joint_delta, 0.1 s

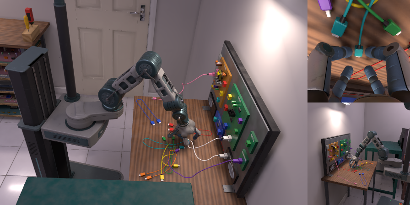R joints -25 31 33 118 -19 12 -88, 631 130 28, 31 29 -91, -2 95 30, 42, tips 0 -31 158, 31 0 158, 0 31 158, -31 0 157. Torso joints 580. Base. Camera 528 -918 1068, -9 78 -62, 98 18 9

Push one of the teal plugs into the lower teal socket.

R527533503573420391425501t500500500i500500500m500500500r500500500 B500500500
